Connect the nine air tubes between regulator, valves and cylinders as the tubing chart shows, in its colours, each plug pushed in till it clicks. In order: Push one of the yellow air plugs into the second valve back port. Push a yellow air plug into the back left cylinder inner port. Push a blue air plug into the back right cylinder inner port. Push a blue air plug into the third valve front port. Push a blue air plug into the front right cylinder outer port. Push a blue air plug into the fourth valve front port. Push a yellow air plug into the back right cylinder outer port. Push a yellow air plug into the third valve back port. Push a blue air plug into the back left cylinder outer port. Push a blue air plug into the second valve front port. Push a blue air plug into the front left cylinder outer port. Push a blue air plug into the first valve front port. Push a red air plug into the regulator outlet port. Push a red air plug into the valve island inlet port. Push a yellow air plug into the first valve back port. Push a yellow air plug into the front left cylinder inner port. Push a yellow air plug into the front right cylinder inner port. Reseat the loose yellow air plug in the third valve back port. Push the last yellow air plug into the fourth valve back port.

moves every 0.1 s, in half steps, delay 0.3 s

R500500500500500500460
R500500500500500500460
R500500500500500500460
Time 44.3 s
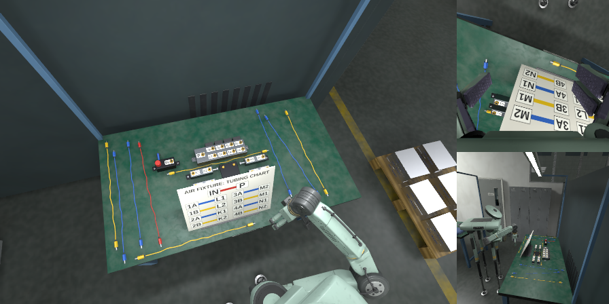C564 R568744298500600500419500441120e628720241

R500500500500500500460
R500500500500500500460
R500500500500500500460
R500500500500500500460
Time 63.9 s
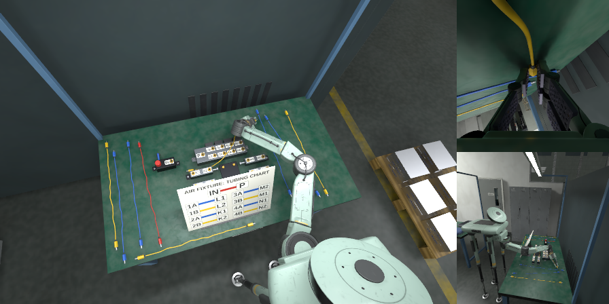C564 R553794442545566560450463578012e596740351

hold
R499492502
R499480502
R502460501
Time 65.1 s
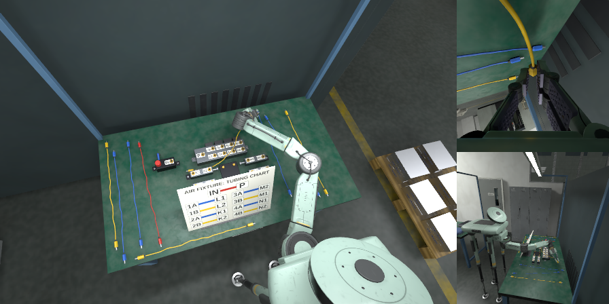C564 R551770440541564565444462574012e600725347

R460420452514466493500e539494483
R458420450514466493500e538492480
R458420448515464495500e536504486
R458420448515464498500e533504486
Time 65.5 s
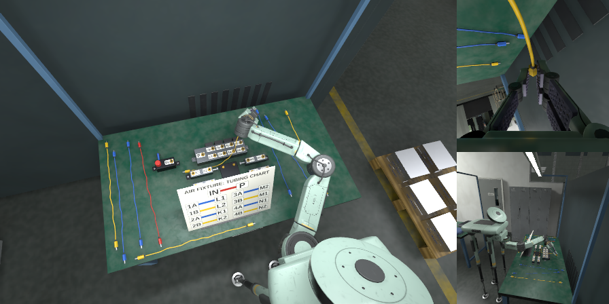C564 R543752430527556578426460554012e609722343

R460420449515464498500e533492481
R457418449515466498500e530484478
R457420449514466499500e528486480
R457424449514464502500e528490480
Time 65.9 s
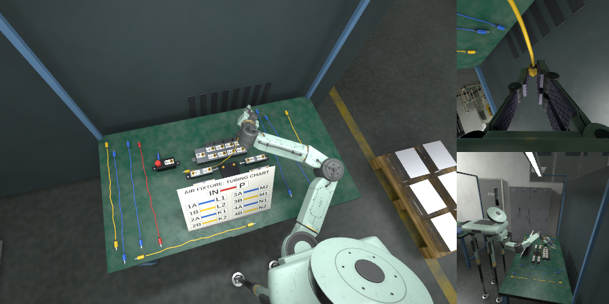C564 R535738421510548587415459532012e614722340

R458422448516464503500e528494480
R458420448515464505500e524498484
R457422449515464505500e520502489
R457422449515464505500e516502490
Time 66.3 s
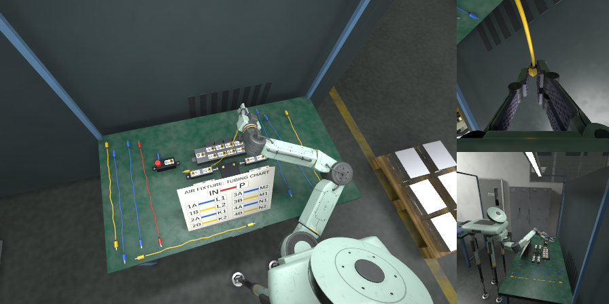C564 R525719409484537592410457501012e621718335

R457422449513464506500e512508495
R457420449513464509500e506510500
R457422449512464511500e503510503
R457424449512466511500e496510507
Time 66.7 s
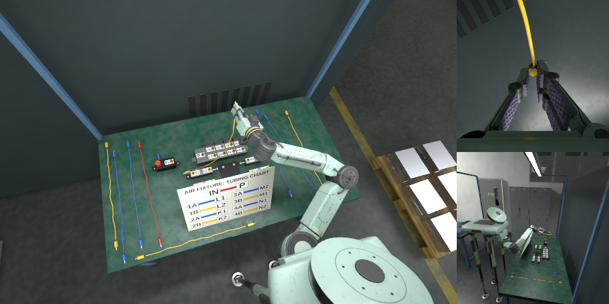C564 R516703398460527588414456474012e625718333

R455422448512464511500e491510511
R455424448511464512500e485510514
R455424448509464514500e480510517
R454422447509464514500e473506519
